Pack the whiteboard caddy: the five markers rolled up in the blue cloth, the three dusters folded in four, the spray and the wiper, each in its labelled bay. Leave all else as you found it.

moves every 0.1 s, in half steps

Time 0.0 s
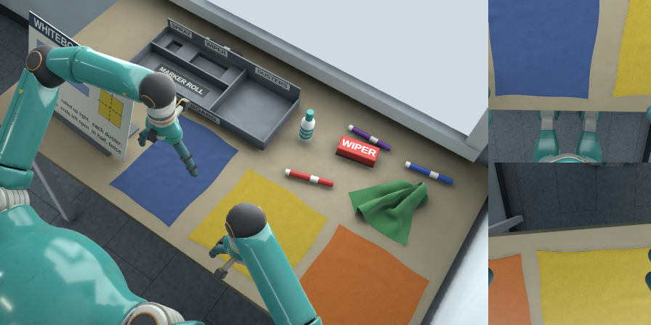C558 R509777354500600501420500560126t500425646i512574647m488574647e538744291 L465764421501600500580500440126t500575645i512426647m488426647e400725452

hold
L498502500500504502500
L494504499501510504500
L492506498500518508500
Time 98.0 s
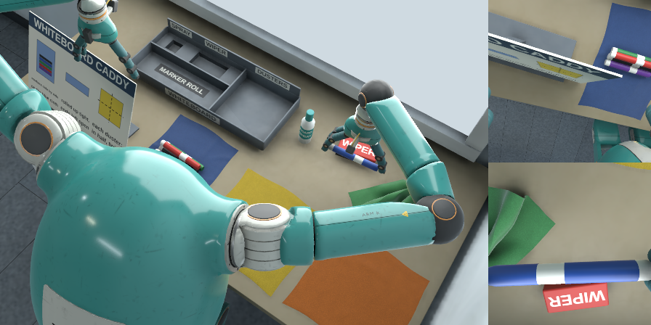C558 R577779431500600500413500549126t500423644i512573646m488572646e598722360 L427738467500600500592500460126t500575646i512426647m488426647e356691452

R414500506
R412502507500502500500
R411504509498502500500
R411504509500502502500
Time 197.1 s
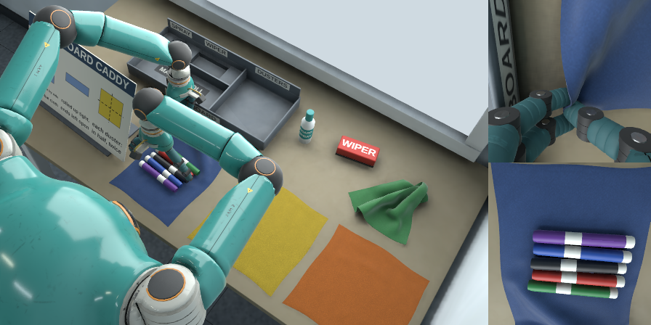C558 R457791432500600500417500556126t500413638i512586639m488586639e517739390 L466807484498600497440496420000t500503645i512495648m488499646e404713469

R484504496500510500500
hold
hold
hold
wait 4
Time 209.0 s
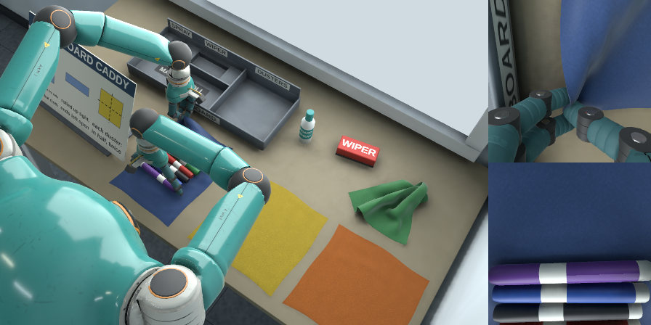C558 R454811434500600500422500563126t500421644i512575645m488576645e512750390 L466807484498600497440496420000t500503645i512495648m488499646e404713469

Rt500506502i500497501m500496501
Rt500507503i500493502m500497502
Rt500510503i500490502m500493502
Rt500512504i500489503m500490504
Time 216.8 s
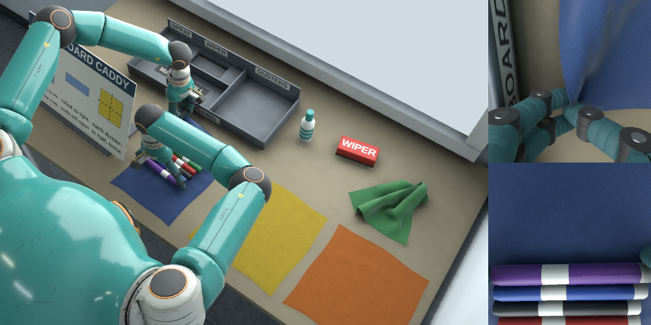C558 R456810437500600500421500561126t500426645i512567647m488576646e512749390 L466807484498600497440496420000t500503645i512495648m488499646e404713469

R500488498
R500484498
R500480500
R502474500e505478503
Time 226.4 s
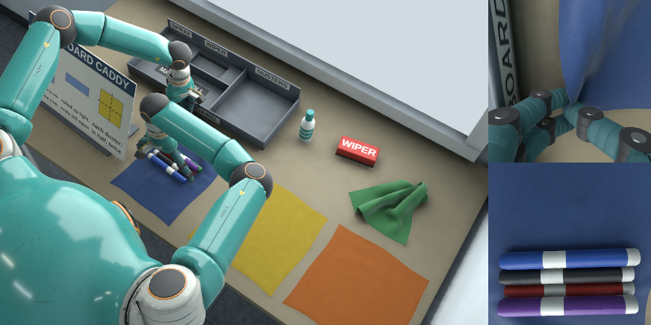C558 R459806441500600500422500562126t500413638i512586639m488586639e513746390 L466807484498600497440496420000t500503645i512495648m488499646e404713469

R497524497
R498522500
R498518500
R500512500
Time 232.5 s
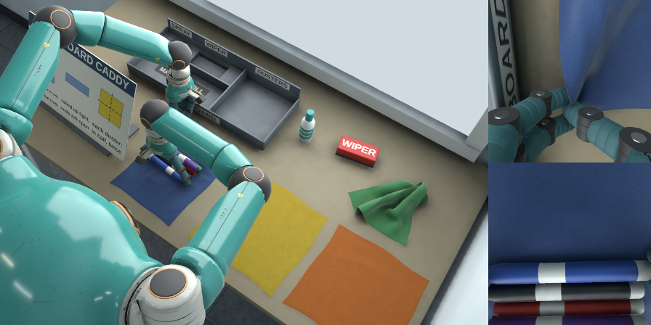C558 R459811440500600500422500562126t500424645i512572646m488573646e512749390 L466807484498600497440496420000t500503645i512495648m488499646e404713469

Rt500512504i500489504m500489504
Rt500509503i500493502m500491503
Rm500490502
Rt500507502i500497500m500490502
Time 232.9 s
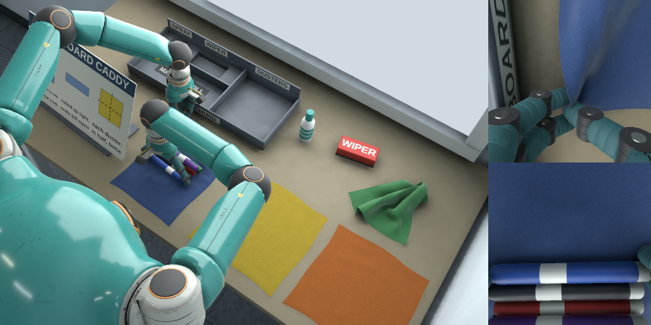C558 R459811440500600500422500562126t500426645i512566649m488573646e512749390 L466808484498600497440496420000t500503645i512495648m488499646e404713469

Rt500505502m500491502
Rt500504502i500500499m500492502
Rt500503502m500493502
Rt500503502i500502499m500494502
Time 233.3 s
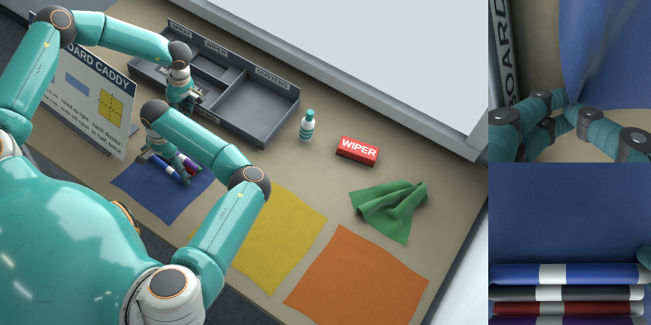C558 R459811440500600500422500562126t500424645i512565648m488573646e512749390 L466807483498600497440496420000t500503645i512495648m488499646e404713469

Rt500503501i500503499m500495501
hold
R500500500t500502500
R500498500t500502501
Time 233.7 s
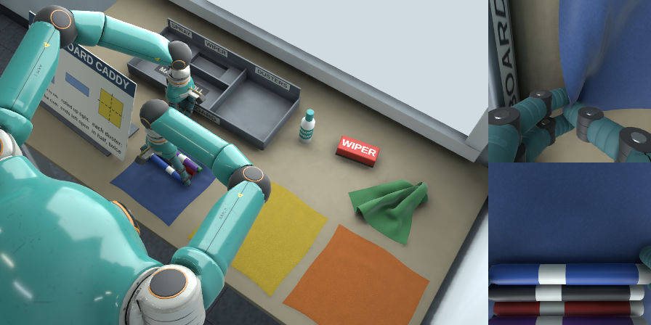C558 R459811440500600500422500562126t500424645i512567647m488573645e512749390 L466808484498600497440496420000t500503645i512495648m488499646e404713469

R498494500e504490501
R499488498m500496502
R500484498
R500482500i500501500
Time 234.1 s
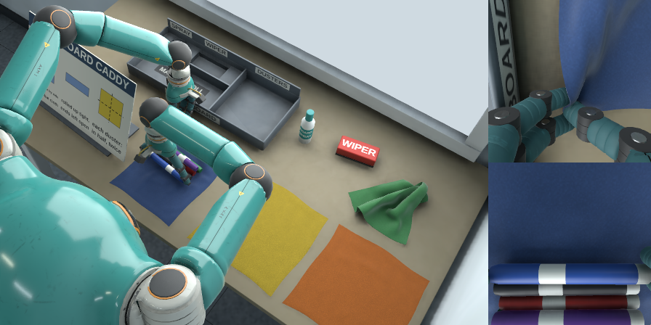C558 R459808440500600500422500562126t500424645i512567647m488573646e512747390 L466807483498600497440496420000t500503645i512495648m488499646e404713469

R501482502
R505482505m500496501
R508486508
R513492514
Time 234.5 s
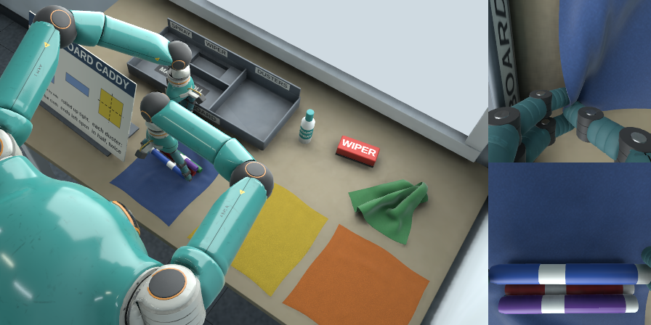C558 R460805441500600500422500562126t500424645i512568647m488573645e513745391 L466807484498600497440496420000t500503645i512495648m488499646e404713469

R517498516
R515500516
R511502513
R506502510
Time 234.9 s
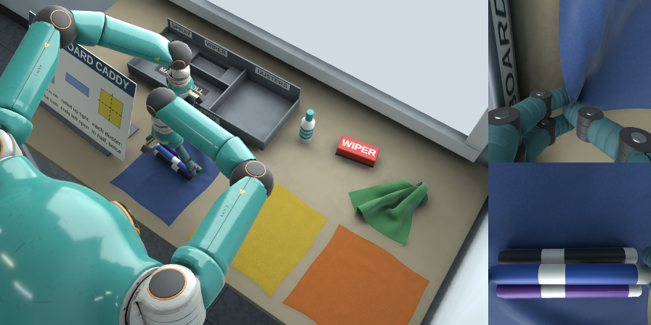C558 R463805445500600500422500562126t500424645i512568647m488573645e513744391 L466807484498600497440496420000t500503645i512495648m488499646e404713469

R503506505
R501508502
R502510500
R500508500
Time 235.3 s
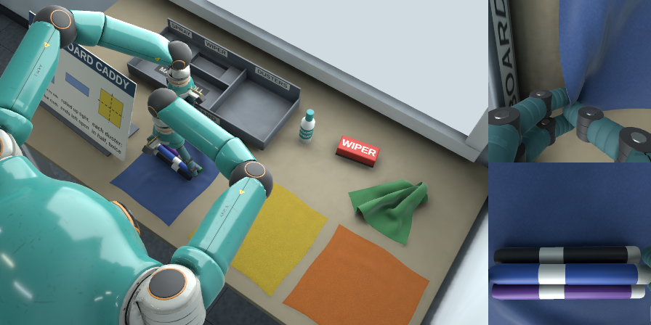C558 R464806445500600500422500562126t500424645i512568647m488573645e513745391 L466807484498600497440496420000t500503645i512495648m488499646e404713469

hold
hold
hold
hold
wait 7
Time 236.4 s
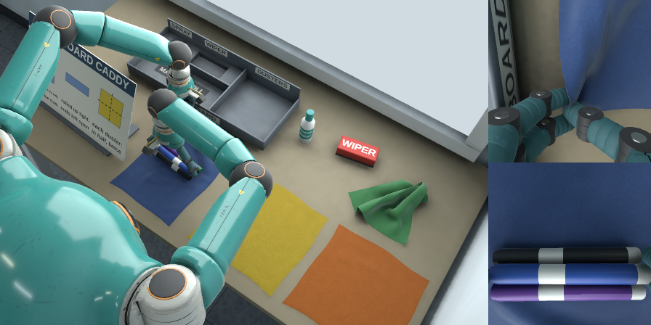C558 R464807445500600500422500562126t500424645i512568647m488573645e512745391 L466807484498600497440496420000t500503645i512495648m488499646e404713469

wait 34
Rt500502501m500498501
Rt500501500m500499500
Rt500499499i500501500m500501500
Rt500497498i500503500m500502500
Rt500496498i500504500m500504500
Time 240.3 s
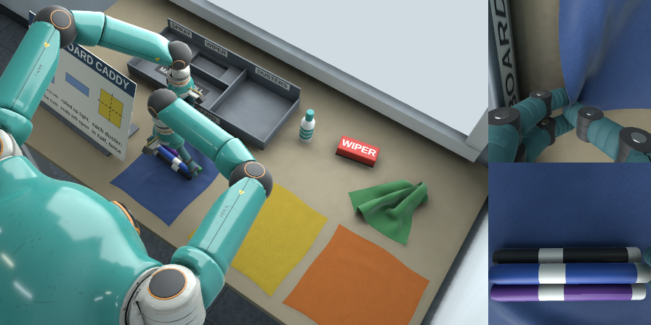C558 R464807445500600500422500562126t500422644i512570647m488575645e512745391 L466807484498600497440496420000t500503645i512495648m488499646e404713469

Rt500494497i500509497m500507497
Rt500489493i500514492m500511493
Rt500493495m500509494
Ri500508495
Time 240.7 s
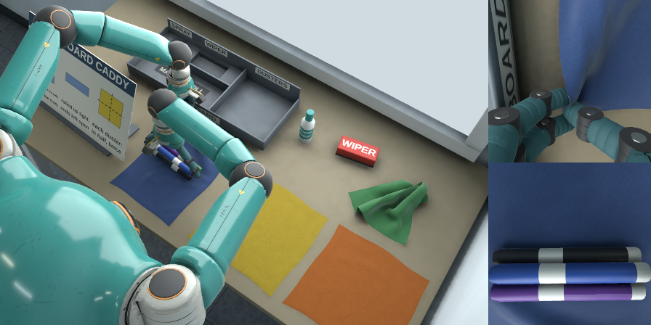C558 R464807445500600500422500562126t500413638i512583640m488585639e512745391 L466807484498600497440496420000t500503645i512495648m488499646e404713469

Ri500504498m500502499
hold
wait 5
R500498500t500504503i500497502m500496503
R500494500t500503502i500498501m500498501
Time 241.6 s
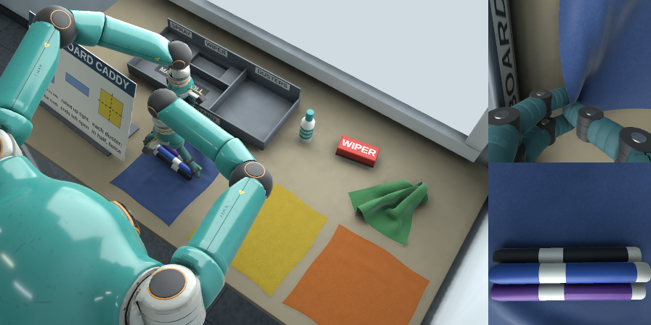C558 R464806445500600500422500562126t500414639i512585640m488585640e512745391 L466807484498600497440496420000t500503645i512495648m488499646e404713469

R500486500t500503502i500498502m500497502
R504476501t500504502i500497502m500497502
R521464499500498500500t500501500i500501500m500501500
R540458495500496500500i500499500m500499500
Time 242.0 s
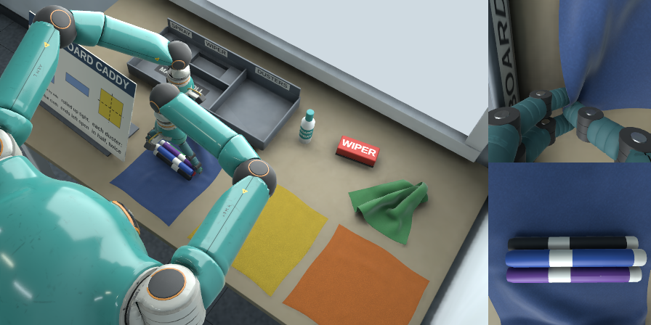C558 R467800445500600500421500561126t500417640i512583641m488583641e514743390 L466807484498600497440496420000t500503645i512495648m488499646e404713469

R549460494t500499500
R545466493500498500500t500499500
R528480497m500501500
Rm500501500
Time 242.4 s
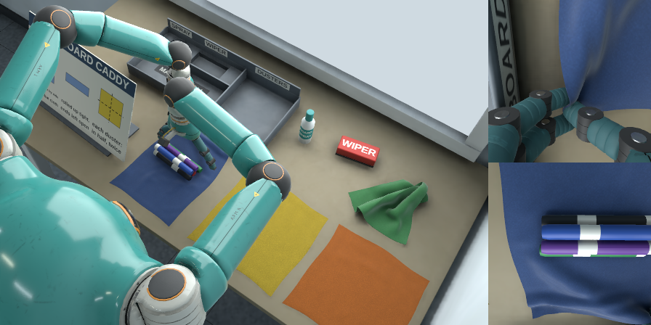C558 R474794444500600501420500560126t500416640i512582641m488583641e521739387 L466807483498600497440496420000t500503645i512495648m488499646e404713469

hold
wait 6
Rt500501501i500500501m500499501
Rt500503502i500497502m500496502
Rt500506504i500494504m500493504
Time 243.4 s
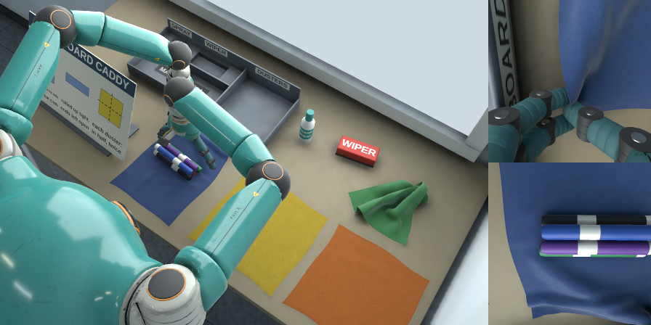C558 R474794444500600500420500560126t500417641i512582642m488582642e521739387 L466807484498600497440496420000t500503645i512495648m488499646e404713469

Rt500508504i500492504m500492504
Rt500506503
Ri500496502m500497502
hold
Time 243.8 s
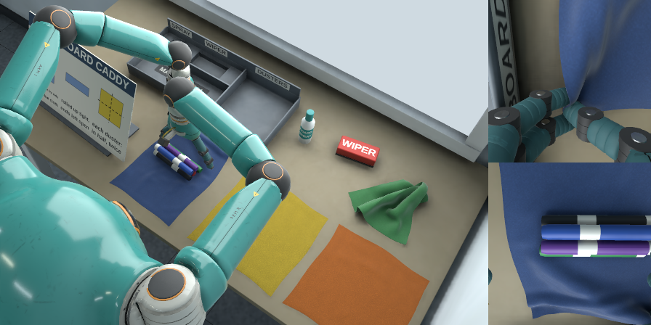C558 R474794444500600500420500560126t500425645i512574646m488575646e521739387 L466807484498600497440496420000t500503645i512495648m488499646e404713469

Rm500499501
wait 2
R506500501t500504500i500496500m500496500
R514500503t500512500i500488500m500488500
R519500505t500512500i500488500m500488500
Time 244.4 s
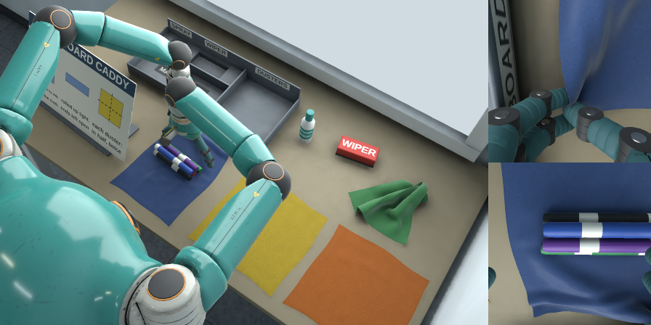C558 R476794444500600500420500560122t500430646i512568647m488569647e522739387 L466807484498600497440496420000t500503645i512495648m488499646e404713469

R523502508t500510500i500489500m500489500
R527502509t500507500i500489500m500489500
R527502509t500506500i500489500m500489500
R522502510t500505500i500489500m500489500
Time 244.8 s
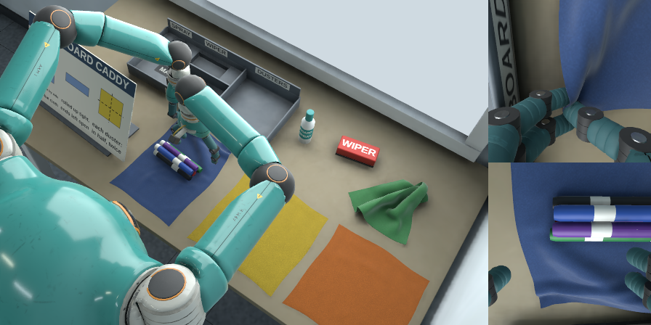C558 R481794446500600500420500560095t500442646i512554647m488554647e523739386 L466807484498600497440496420000t500503645i512495648m488499646e404713469

R522502512t500506500i500489500m500489500
R522502512t500507500i500488500m500489500
R522502512t500509500i500488500m500489500
R520502511t500509500i500488500m500489500
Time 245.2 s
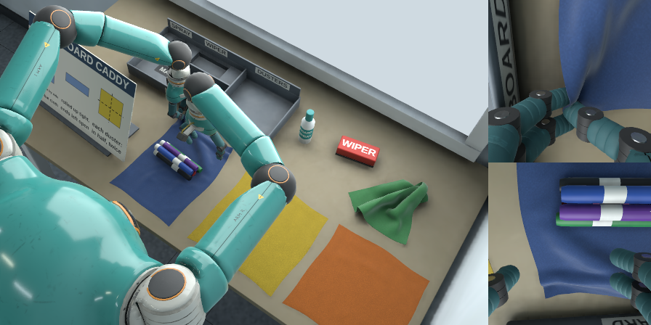C558 R486795448500600500420500560074t500450646i512540647m488541647e524739385 L466807484498600497440496420000t500503645i512495648m488499646e404713469

R518502513t500509500i500488500m500488500
R517504514t500509500i500488500m500488500e497492503
R515506514t500509500i500494500m500489500
R515508514t500512500i500494500m500494500
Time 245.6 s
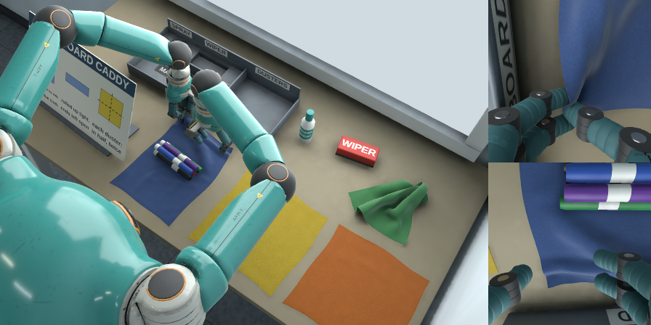C558 R490796451500600501420500560049t500461646i512527647m488527647e523738386 L466807484498600497440496420000t500503645i512495648m488499646e404713469

R515512514t500512500i500496500m500496500
R515512516t500512500
R515514516t500503499i500496499m500496499
R515516516t500503500i500499500m500499500
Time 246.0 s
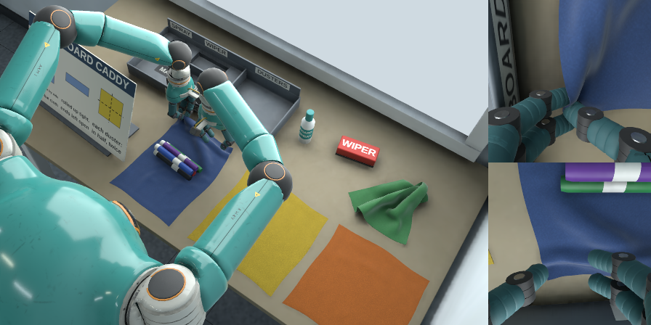C558 R493799455500600500420500560032t500473646i512523647m488523647e522739387 L466808484498600497440496420000t500503645i512495648m488499646e404713469

R513516514t500502500
R511512513t500503500m500501500
R508510510
hold
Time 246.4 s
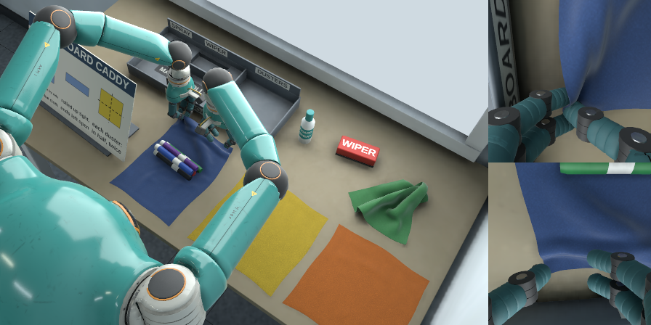C558 R495801457500600500420500560030t500475646i512523647m488523647e520740388 L466807484498600497440496420000t500503645i512495648m488499646e404713469

hold
hold
hold
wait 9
R502506500
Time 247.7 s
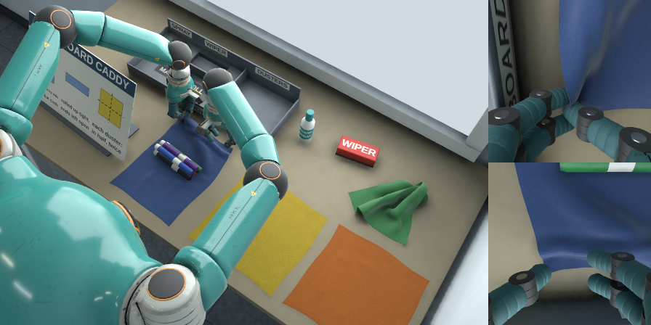C558 R496802457500600501420500560030t500476646i512523647m488523647e520740388 L466807484498600497440496420000t500503645i512495648m488499646e404713469

R504514501
R504522501
R504526501
R504526501498500500500
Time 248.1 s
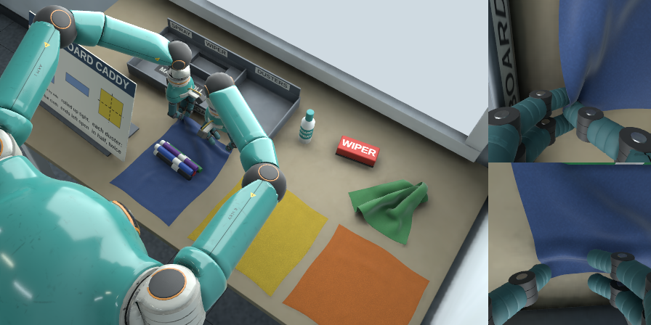C558 R497807458500600500420500560030t500476646i512523647m488523647e519742388 L466808484498600497440496420000t500503645i512495648m488499646e404713469

R502522500
R500518500
R502514500
R500512500
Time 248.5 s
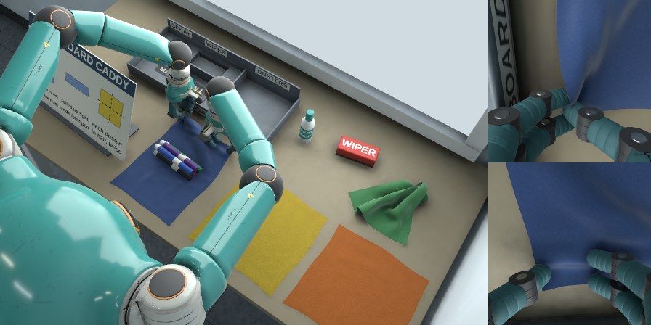C558 R497810458500600500420500560030t500476646i512523647m488523647e518744388 L466807484498600497440496420000t500503645i512495648m488499646e404713469

R500510500
R500508500
hold
Ri500501500
hold
R502506499500500500500
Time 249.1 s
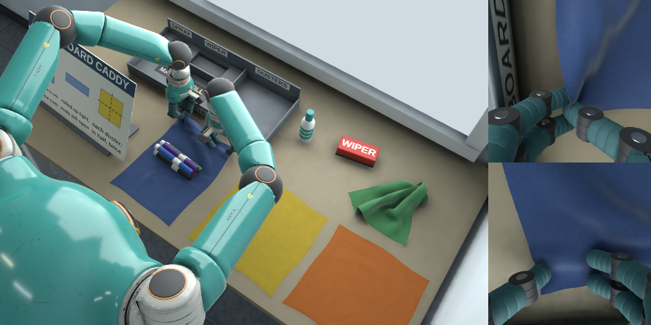C558 R497811458500600500420500560029t500476646i512522646m488522646e518745388 L466808483498600497440496420000t500503645i512495648m488499646e404713469

hold
Ri500502501m500501501
hold
Rm500502501
R500506500t500505500i500496500m500496500
hold
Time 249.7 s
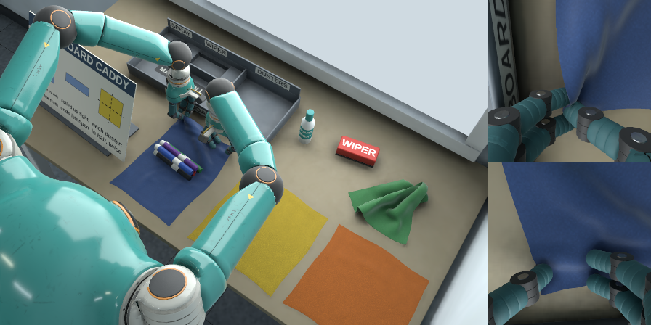C558 R497811458500600501420500560026t500478645i512521646m488521646e518745388 L466807483498600497440496420000t500503645i512495648m488499646e404713469

R498506501t500505500i500495500m500496500 L500500500
Rt500505500i500496500m500496500
R498506501t500505500i500496500m500496500
Rt500505500i500496500
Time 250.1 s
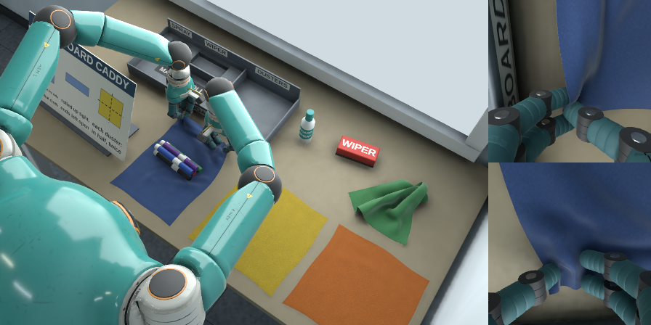C558 R496811458500600500420500560015t500484645i512516646m488516646e517745388 L466807483498600497440496420000t500503645i512495648m488499646e404713469

R498506501t500504500i500496500m500496500
Rt500504500i500496500
R498506501t500504501i500496501m500497501
R498506501t500504501i500496501m500497501
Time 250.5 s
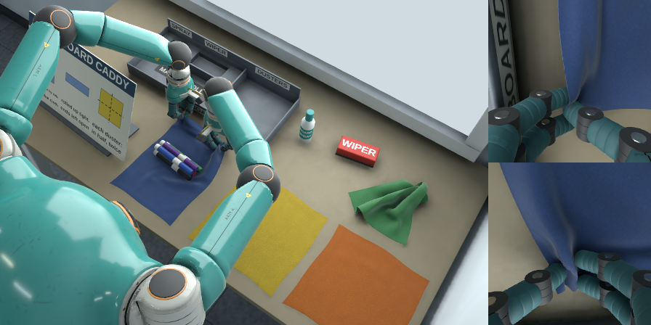C558 R496811459500600500420500560006t500489645i512511646m488513646e516745389 L466807483498600497440496420000t500503645i512495648m488499646e404713469

R498506501t500504500i500496500m500496500
Rt500505500i500495500m500495500
Rt500506500i500495500m500495500
Rt500501500i500495500m500495500
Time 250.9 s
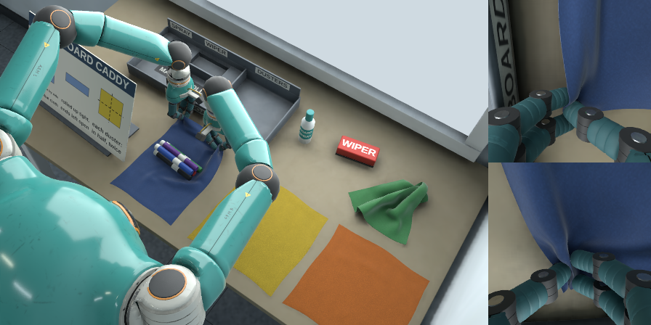C558 R495811459500600500420500560000t500494646i512508647m488509647e516744389 L466807483498600497440496420000t500503645i512495648m488499646e404713469

R500508498i500499499m500495500
Rm500494500
Rm500494500
Rt500501499m500499499
Rt500511495i500492497m500493496
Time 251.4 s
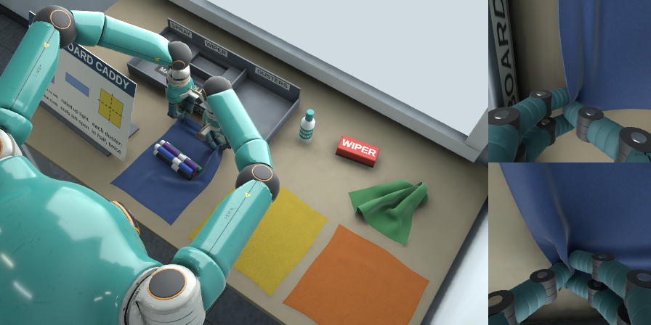C558 R495811459500600501420500560000t500492646i512508646m488505647e516745389 L466807483498600497440496420000t500503645i512495648m488499646e404713469

Rt500520489i500485493m500485492
Rt500525484i500480490m500480489
Rt500524485
Ri500482491
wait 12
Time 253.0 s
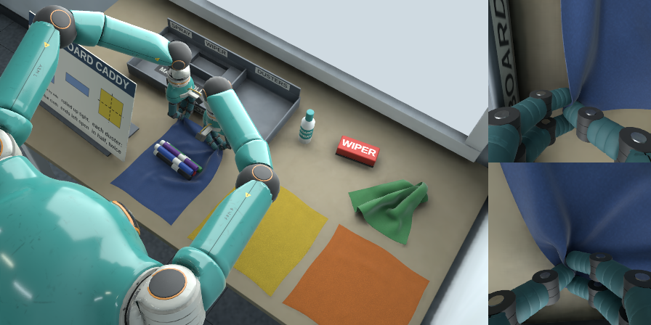C558 R495811459500600500420500560000t500495645i512506645m488504646e516745389 L466807483498600497440496420000t500503645i512495648m488499646e404713469

hold
hold
hold
hold
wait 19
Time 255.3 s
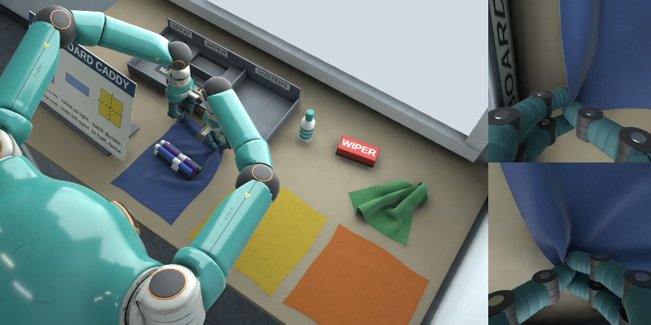C558 R495811459500600500420500560000t500495645i512506645m488504646e516745389 L466807483498600497440496420000t500503645i512495648m488499646e404713469

hold
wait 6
R501500496500500500500 L499494498502500500500
R499494494502500500500 L497488495504500501500
R500484492506500501500 L496480491508500502500
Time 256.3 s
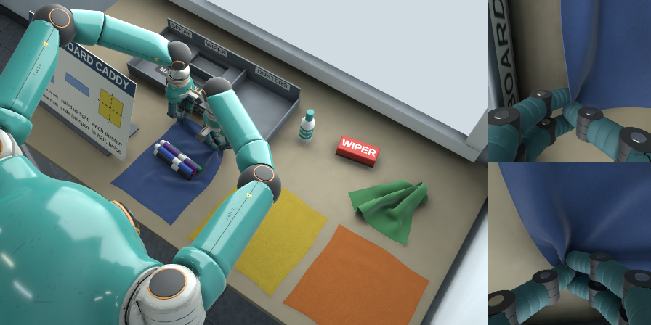C558 R495811459500600501420499560000t500495645i512505645m488504646e517745388 L466806483498600499440497420000t500503645i512495648m488499646e404711469

R499480489508500502500 L495478488509500504500
R497478487508500502500 L493476486512500503500e502464492
R495478486508500502500e529488484 L492476484514500503500
R495478486510500500500 L492476484516498504500
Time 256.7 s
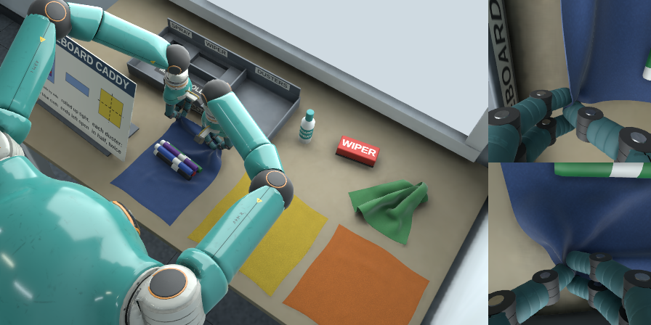C558 R494806456499600508420494560000t500495645i512505645m488504646e524743384 L464801480495600507440503420000t500503645i512495648m488500646e404704467

R495480486514498501500 L492478484516498502500
R494484484514498501500 L488480481516500502500
R494480482514500501500 L488480481516500502500
R492480482514500501500 L489482479516498504500
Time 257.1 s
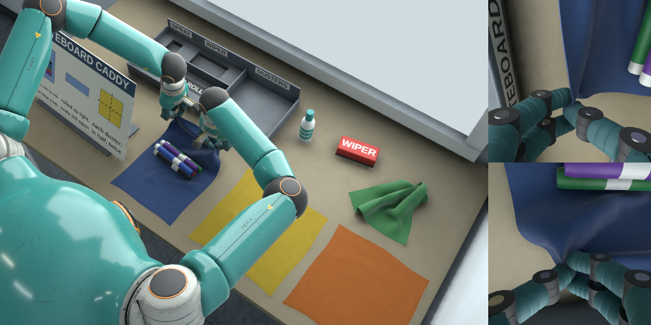C558 R493801453498598518419488558000t500495645i512505645m488504646e531742379 L462796476494598520440512421000t500503645i512495648m488500646e404697465

R490484481516498502500 L489484479516498504500
R490486481516498502500 L489484479518498502500
R490486481516498502500 L487484476518498502500
R491488479516496502500 L487486476518498502500
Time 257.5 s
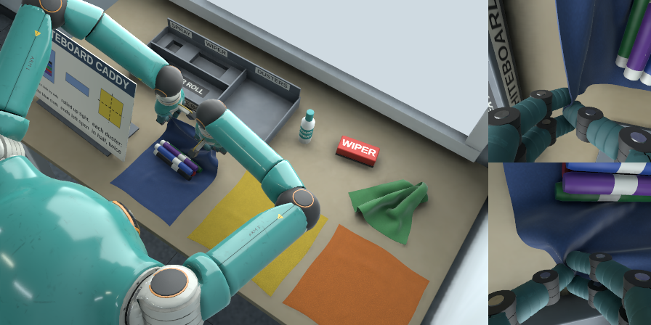C558 R490797449497595531419480555000t500495645i512505645m488504646e537743373 L459792471492594532441522422000t500503645i512495648m488500646e406692462

R489488477516496502500 L485490476518496502500
R489488479516496502500 L483494475516496500500
R489492479518496502500 L483496475517498498500
R487494476518498502500 L483500475515498498500
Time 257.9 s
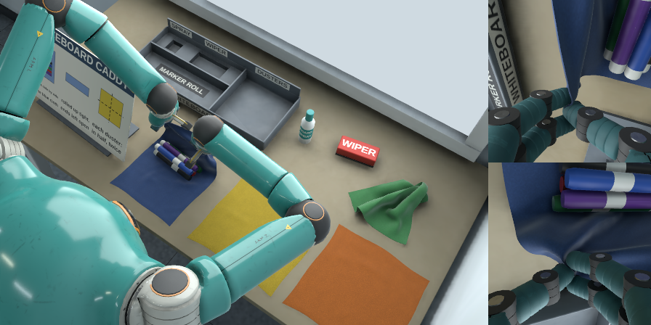C558 R488795444495590543417472549000t500495644i512506645m488504646e541745367 L456791466491589545443532424000t500503645i512495648m488500645e410688460

R487496476516498500500 L483502475514498495500
R485500478516498496500 L481504477514500493500e515494491
R483504477514498493500 L479506476514500493500e519496490
R485506478514498493500 L481506475514498493500
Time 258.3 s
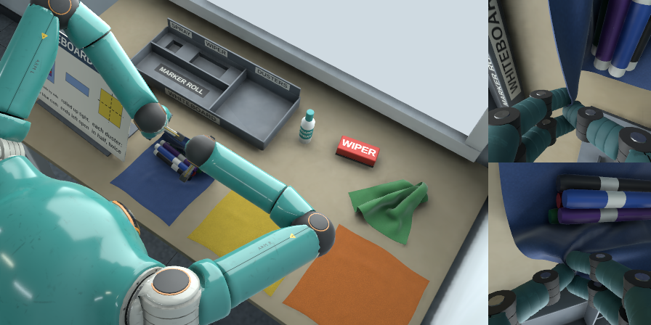C558 R484795440496585553416469544000t500495644i512506645m488504646e543747362 L452791461495584554445543428000t500503645i512495648m488500646e413687458

R485506478514498493500 L481508475512498493500
R485506478514498493500 L481512479512500493500
R484506480514500493500e499514496 L482512481511502490500
R484510480513500491500 L484514482509502490500
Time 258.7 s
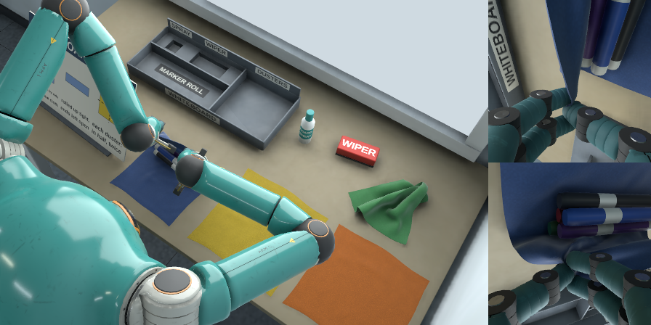C558 R481796435500578562414469540000t500495644i512506645m488504646e543751360 L449793456500579561449553432000t500503645i512495648m488500646e418690457

R484512480511502488500 L484520482507502489500
R486516482509504488500 L485522484507502489500
R483518484509504488500 L485524484509502490500
R485520486510504486500 L485524486509502490500
